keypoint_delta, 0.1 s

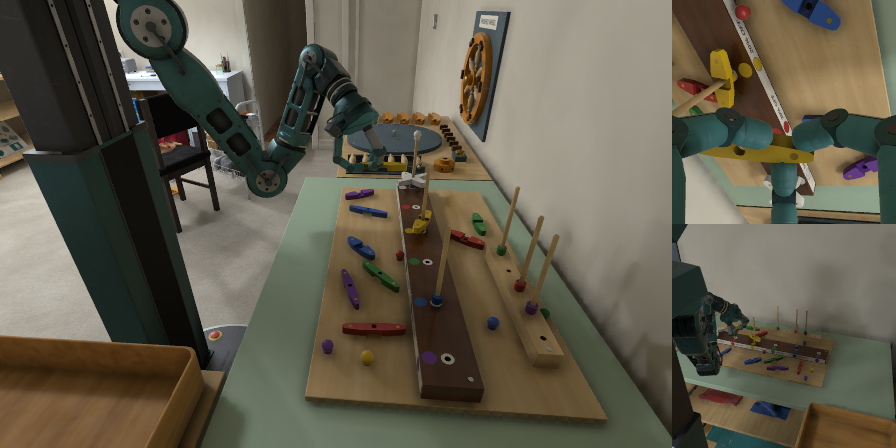R 68 302 742, 30 95 -8, -50 23 84, 18, tips 0 -18 136, 13 8 135, -16 9 136. Base. Camera 476, -1 51 86, 100 1 0

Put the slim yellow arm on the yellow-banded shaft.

R544480483486504508503497485t500501499i499499499m504498498 B500500500
